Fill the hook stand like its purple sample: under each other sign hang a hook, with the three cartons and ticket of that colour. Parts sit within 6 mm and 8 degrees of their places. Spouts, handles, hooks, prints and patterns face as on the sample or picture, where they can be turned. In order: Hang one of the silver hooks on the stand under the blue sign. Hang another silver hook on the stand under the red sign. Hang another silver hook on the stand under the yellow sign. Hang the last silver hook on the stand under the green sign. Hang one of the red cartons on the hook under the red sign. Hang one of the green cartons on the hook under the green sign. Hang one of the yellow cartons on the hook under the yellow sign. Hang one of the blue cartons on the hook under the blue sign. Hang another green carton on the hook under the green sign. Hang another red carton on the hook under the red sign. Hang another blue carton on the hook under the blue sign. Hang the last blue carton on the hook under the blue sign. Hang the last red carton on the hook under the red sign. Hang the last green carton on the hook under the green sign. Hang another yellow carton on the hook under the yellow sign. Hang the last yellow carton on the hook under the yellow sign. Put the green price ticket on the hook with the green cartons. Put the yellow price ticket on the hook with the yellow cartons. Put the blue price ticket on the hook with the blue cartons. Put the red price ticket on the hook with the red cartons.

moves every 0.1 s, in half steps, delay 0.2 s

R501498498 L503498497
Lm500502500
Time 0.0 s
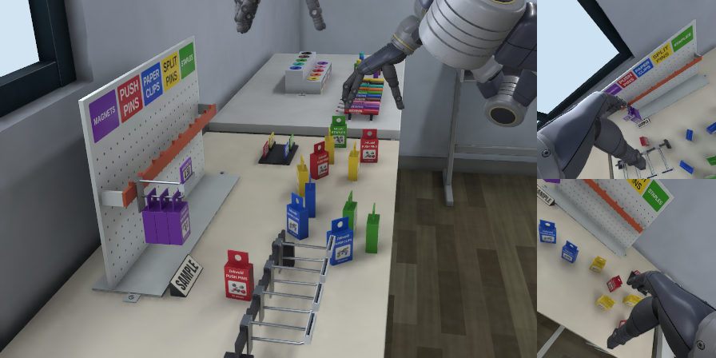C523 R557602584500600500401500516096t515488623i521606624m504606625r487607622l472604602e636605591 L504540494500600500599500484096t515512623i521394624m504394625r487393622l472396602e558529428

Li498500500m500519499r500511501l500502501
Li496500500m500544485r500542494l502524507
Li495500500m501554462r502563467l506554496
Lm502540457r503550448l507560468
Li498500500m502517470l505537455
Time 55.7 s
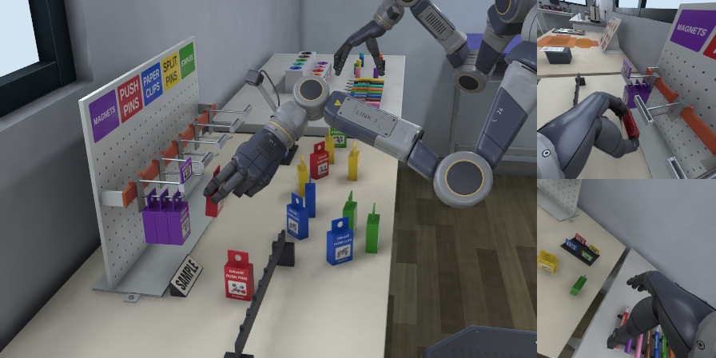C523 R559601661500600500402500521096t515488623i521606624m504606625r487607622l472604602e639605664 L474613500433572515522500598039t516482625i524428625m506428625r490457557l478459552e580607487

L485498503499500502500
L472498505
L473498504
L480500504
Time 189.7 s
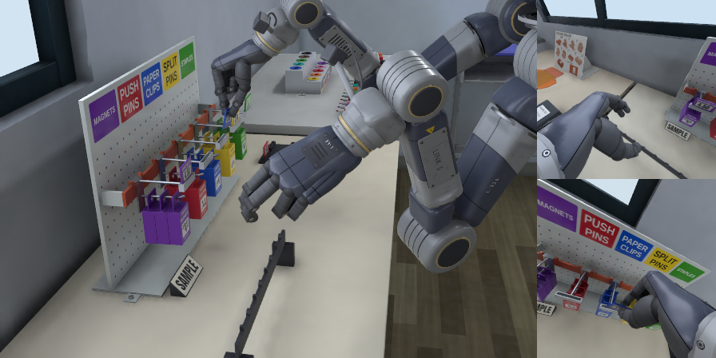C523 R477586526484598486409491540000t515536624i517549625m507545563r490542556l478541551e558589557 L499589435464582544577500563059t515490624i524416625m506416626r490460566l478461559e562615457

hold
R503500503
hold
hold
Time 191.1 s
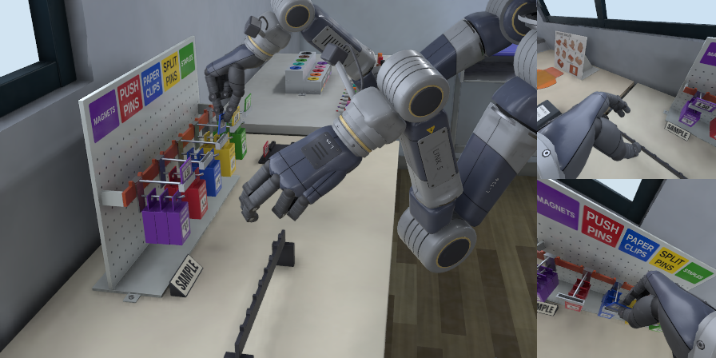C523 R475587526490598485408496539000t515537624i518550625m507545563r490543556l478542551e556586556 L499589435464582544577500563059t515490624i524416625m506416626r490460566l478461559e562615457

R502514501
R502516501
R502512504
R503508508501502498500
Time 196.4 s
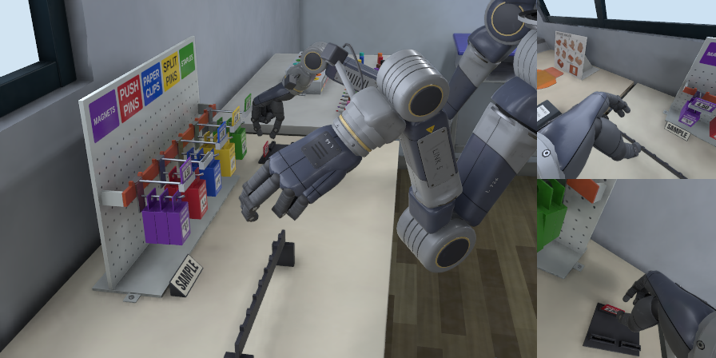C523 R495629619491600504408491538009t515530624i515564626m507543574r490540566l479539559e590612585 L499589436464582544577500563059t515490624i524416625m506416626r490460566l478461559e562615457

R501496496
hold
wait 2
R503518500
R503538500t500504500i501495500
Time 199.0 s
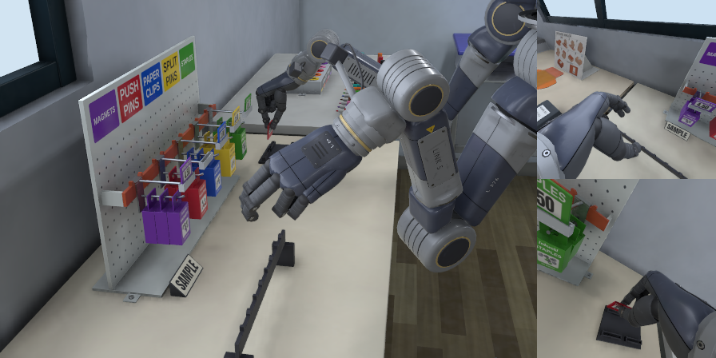C523 R498615606490599502408490538000t515538624i517551625m507544565r490541558l479540552e589612583 L499589436464582544577500563059t515490624i524416625m506416626r490460566l478461559e562615457

R509428413494500500500
R504432412494500500500
R501436409496500502500m500501499r499501499
R498438407496500502500e451466487
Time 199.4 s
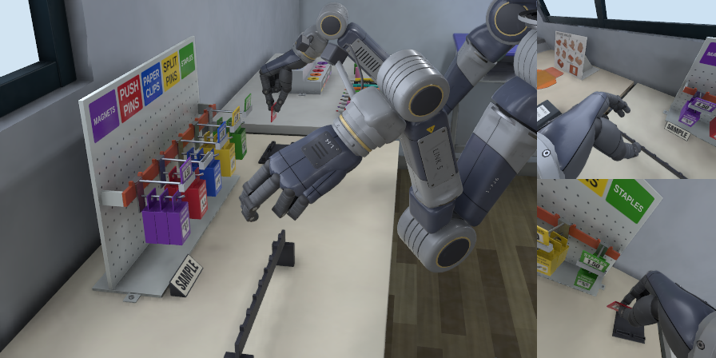C523 R500600587489599498408490539000t515538624i517551625m507544563r490542556l478541551e581608581 L499589436464582544577500563059t515490624i524416625m506416626r490460566l478461559e562615457

R495442404496500502500
R491448403496498502500
R487454402494498500500
R482458401494500500500
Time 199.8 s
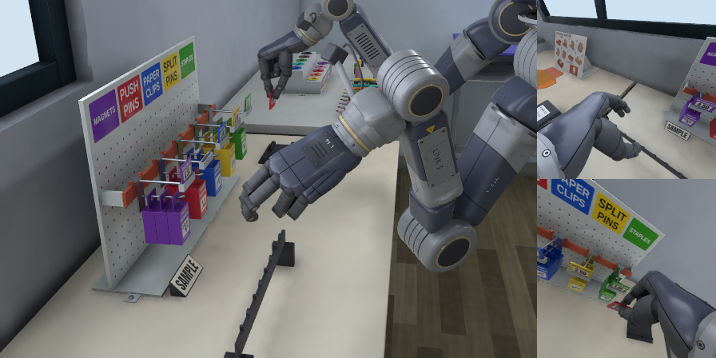C523 R499587567487599495408490539000t515538624i517551625m507545562r490542556l478541551e570600577 L499589435464582544577500563059t515490624i524416625m506416626r490460566l478461559e562615457

R478464400496500502500
R472470397495500503500
R466478398495500503500
R462486399496500502500
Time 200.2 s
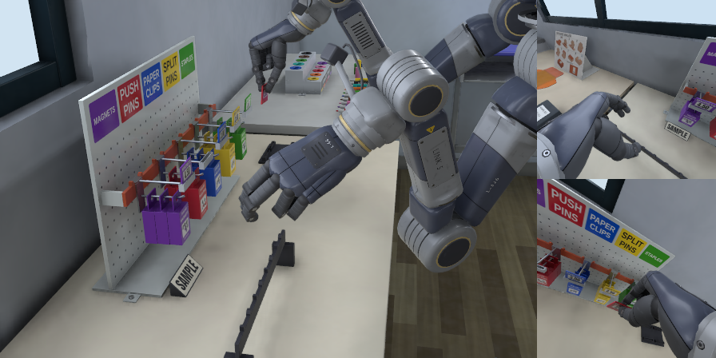C523 R494578544486599492408491539000t515538624i517551625m507545562r490542556l478541551e560592566 L499589435464582544577500563059t515490624i524416625m506416626r490460566l478461559e562615457

R458494401496500502500
R453504404495500503500e482468450
R449514409495498503500
R447526418495498503500
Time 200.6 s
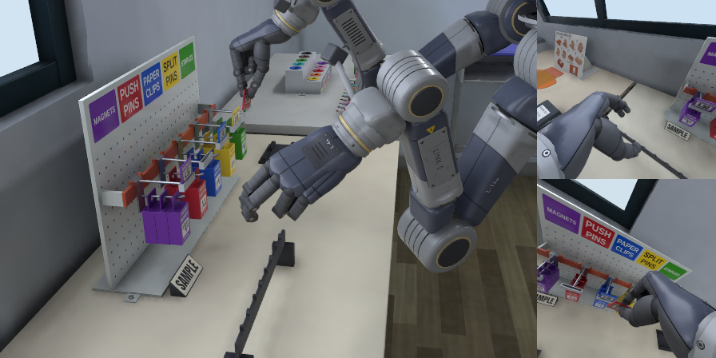C523 R485576522486598489409491539000t515538624i517551625m507545562r490542556l478541551e555584553 L499589435464582544577500563059t515490624i524416625m506416626r490460566l478461559e562615457

R450534429
R462540449
R473538469
R486524488
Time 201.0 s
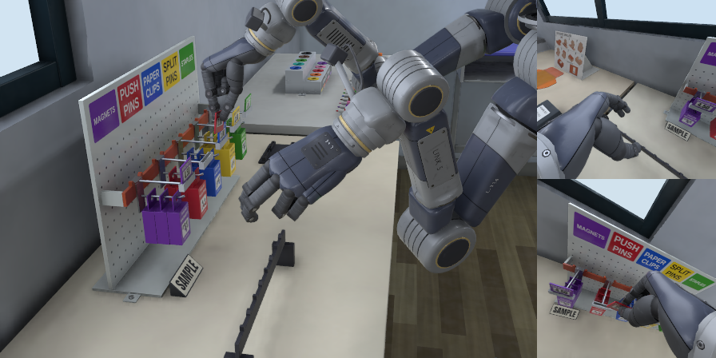C523 R474582504485598486408491539000t515538624i517551625m507545562r490542556l478541551e554580544 L499589435464582544577500563059t515490624i524416625m506416626r490460566l478461559e562615457

hold
hold
hold
hold
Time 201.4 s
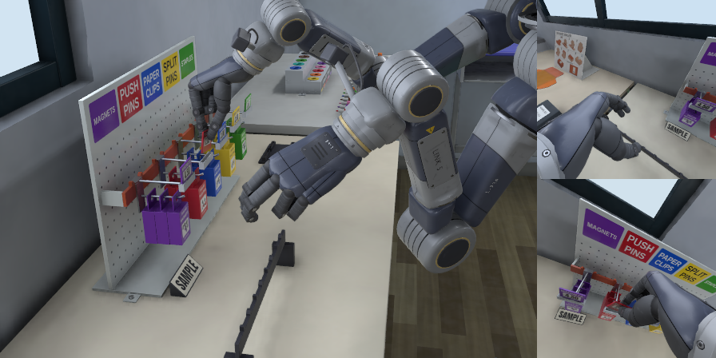C523 R471587502484598486408491539000t515538624i517551625m507545562r490542556l478541551e554580543 L499589435464582544577500563059t515490624i524416625m506416626r490460566l478461559e562615457

hold
hold
R503498505
Rt502510497i502492497r500501500
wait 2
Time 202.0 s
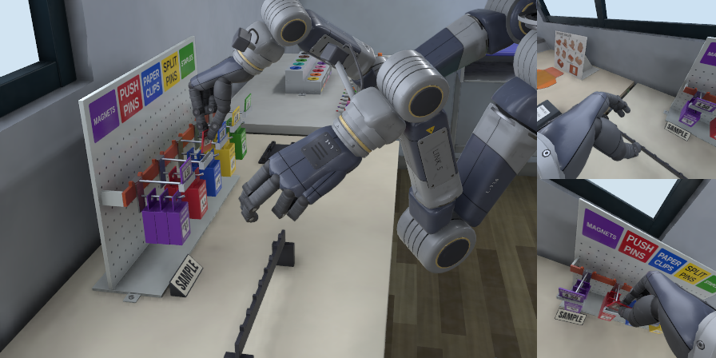C523 R471587502484598486408491539000t515538624i517551625m507545562r490542556l478541551e554580543 L499589435464582544577500563059t515490624i524416625m506416626r490460566l478461559e562615457

hold
R500506500501502498500
R499514502503502497500
R499516502
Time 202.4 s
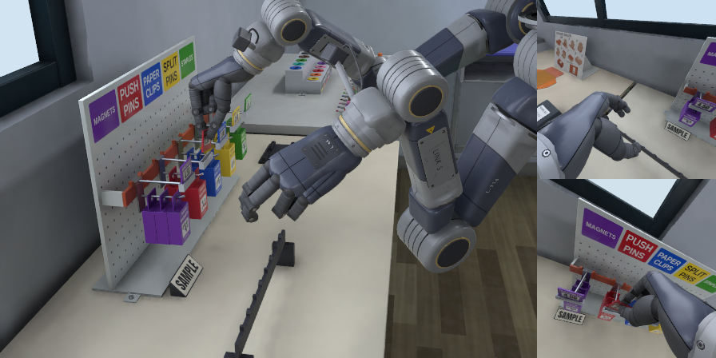C523 R471587502484598486408491539000t516539624i518552626m507545562r490543556l478541551e554580543 L499589435464582544577500563059t515490624i524416625m506416626r490460566l478461559e562615457

R502514504
R505510507501500498500
R503504508506500500500
R502504501515500497500
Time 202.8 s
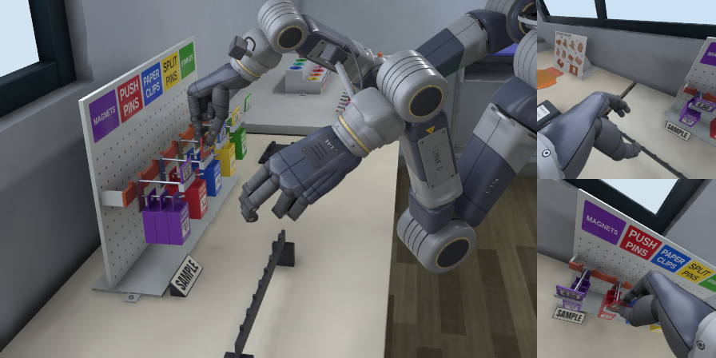C523 R470590502486598487409492540000t516539624i518552626m507545562r490543556l478541551e555581543 L499589435464582544577500563059t515490624i524416625m506416626r490460566l478461559e562615457

R499504492524500494500
R499504489523502491500
R499504492516502493500
R501502496507500495500
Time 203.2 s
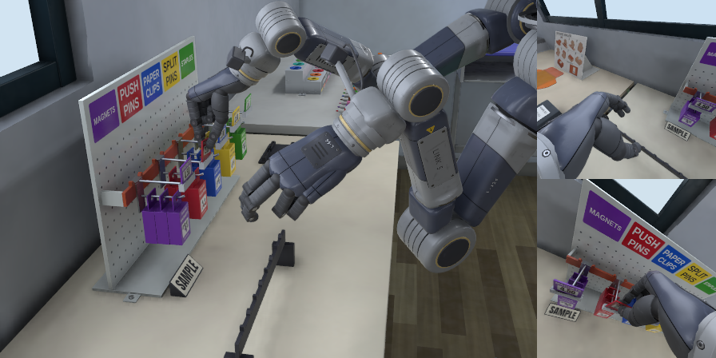C523 R470592502489599500408490539000t516539624i518552626m507545562r490543556l478541551e553576538 L499589435464582544577500563059t515490624i524416625m506416626r490460566l478461559e562615457

hold
hold
hold
Rt501507498i500493498
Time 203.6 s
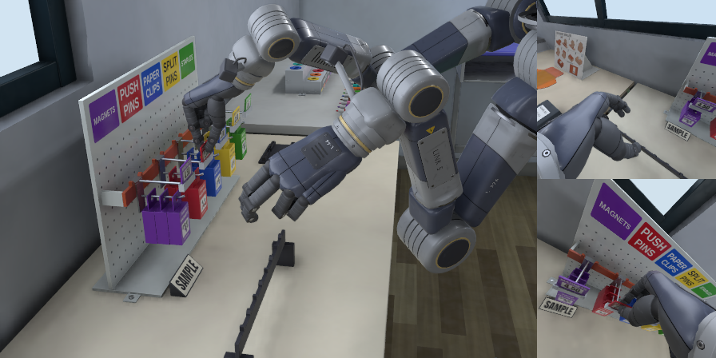C523 R470592501493600505408491539000t516539624i518552626m507545562r490543556l478541551e553574537 L499589435464582544577500563059t515490624i524416625m506416626r490460566l478461559e562615457

Rt500502499i500498499
Rt500499500i500501500
Rt500498500i500502500
Rt500497500i500503500
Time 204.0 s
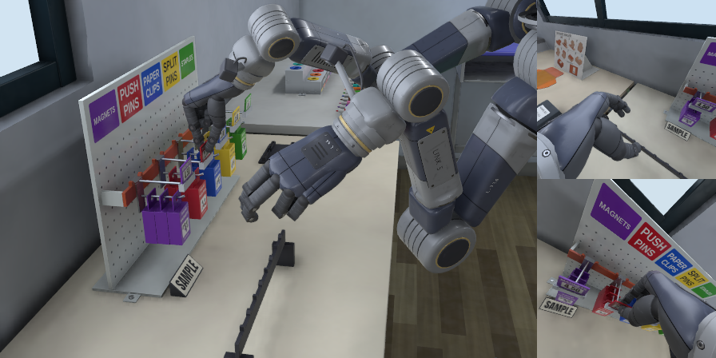C523 R470592501493600505408491539000t515538624i517553626m507545562r490543556l478541551e553574537 L499589435464582544577500563059t515490624i524416625m506416626r490460566l478461559e562615457

Rt500496500i500504500
Rt500492500i499510500m500499505r500498503l500499501
Rt500495500i498508500m500499504r500499503l501498505
Rm500499507r500498507l500499504
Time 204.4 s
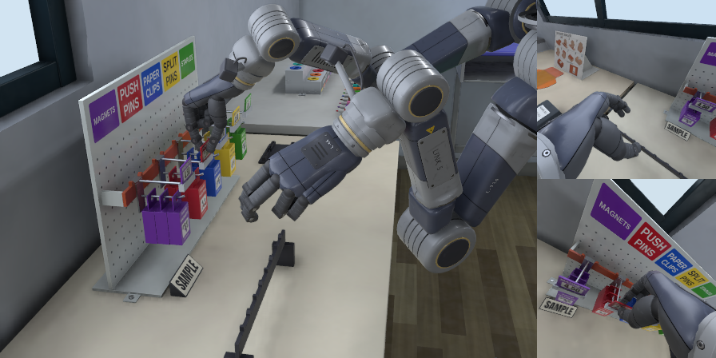C523 R470592501493600505408491539001t515534624i517557626m507545562r490543556l478541551e553574537 L499589435464582544577500563059t515490624i524416625m506416626r490460566l478461559e562615457

Rm500500504r500500504
R503496503m500501504r500500502l500500502
R510480501m500500502r500500502
R518462497m500500502l501500502
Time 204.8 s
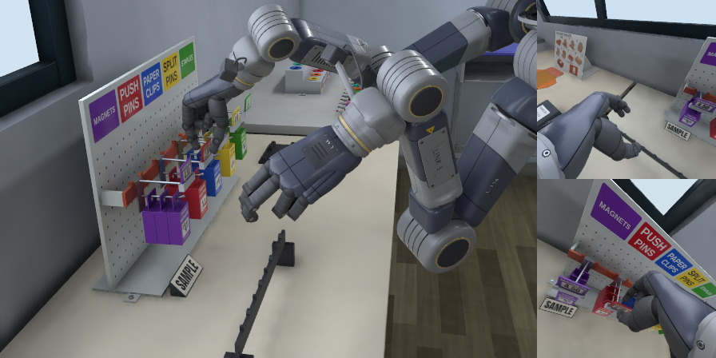C523 R470592501493600505408491539008t515530624i515564626m507544570r490541562l478540556e553574537 L499589435464582544577500563059t515490624i524416625m506416626r490460566l478461559e562615457

R536454494m500500502r500500502
R556456490t500496500i500503499r500500502l501500502
R574464487t500488500i500512499m499500502
R582470484t500480500i500520500r500499501e504514501
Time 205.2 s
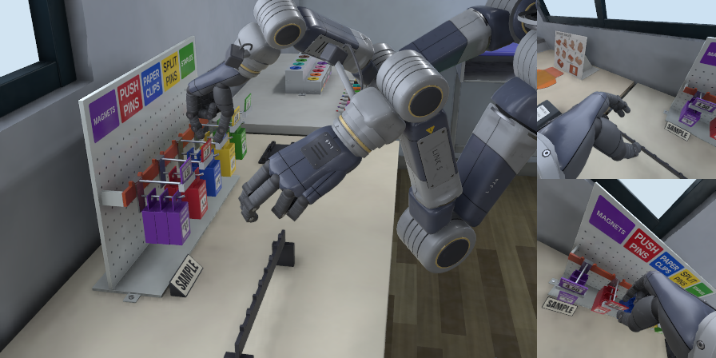C523 R475585500492600505408491539009t515530624i515564626m507544572r490541564l478540558e553573537 L499589435464582544577500563059t515490624i524416625m506416626r490460566l478461559e562615457

R581476485m500499501l500499501
R574482487
R560488488
R545492491
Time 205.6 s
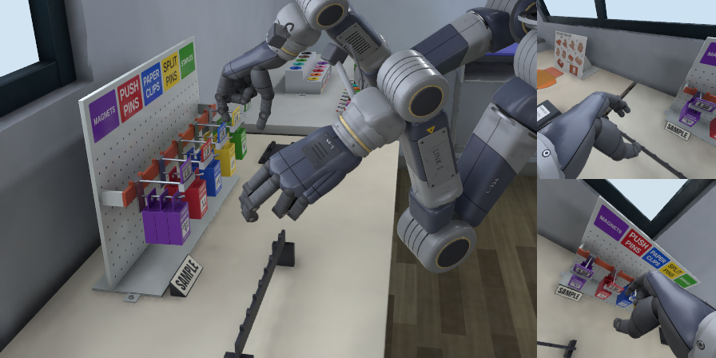C523 R491579497492600505408491538037t515511624i515583626m506544574r490540566l479539559e555577536 L499589435464582544577500563059t515490624i524416625m506416626r490460566l478461559e562615457

R527494496
hold
hold
hold
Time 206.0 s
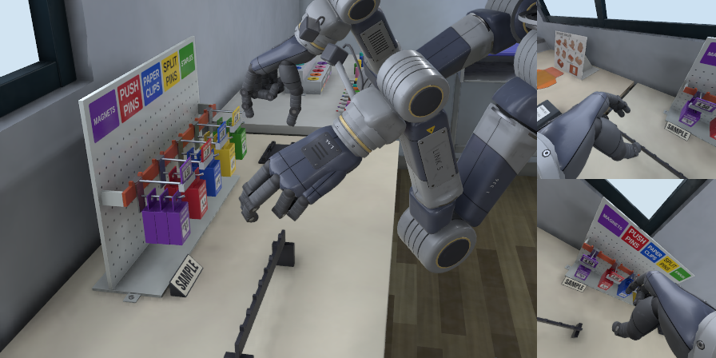C523 R499577495492600505408491538039t515509624i515584626m506544574r490540566l478539560e555578535 L499589435464582544577500563059t515490624i524416625m506416626r490460566l478461559e562615457

hold
hold
hold
hold
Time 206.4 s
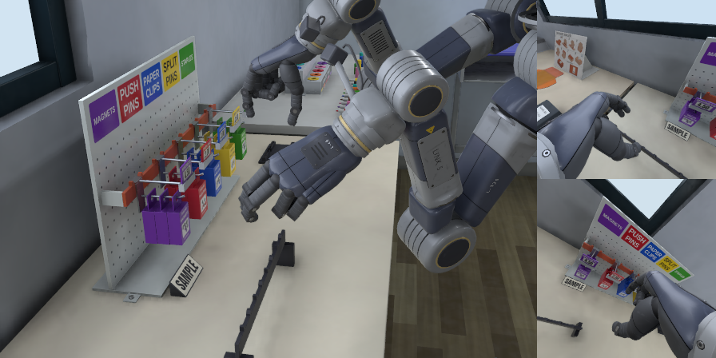C523 R499577495493600505408491538039t515509624i515584626m506544574r490540566l478539560e555578535 L499589435464582544577500563059t515490624i524416625m506416626r490460566l478461559e562615457

hold
hold
hold
hold
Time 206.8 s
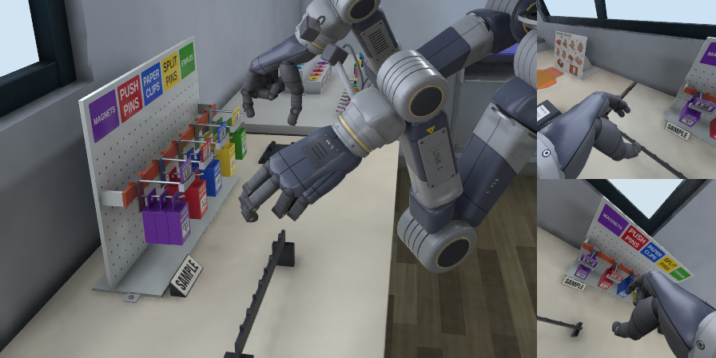C523 R499577495493600505408491538039t515509624i515584626m506544574r490540566l478539560e555578535 L499589435464582544577500563059t515490624i524416625m506416626r490460566l478461559e562615457

hold
hold
hold
hold
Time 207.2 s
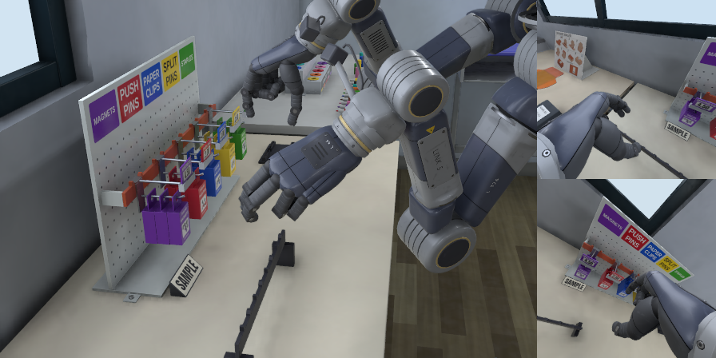C523 R499577495493600505408491538039t515509624i515584626m506544574r490540566l478539560e555578535 L499589435464582544577500563059t515490624i524416625m506416626r490460566l478461559e562615457

done
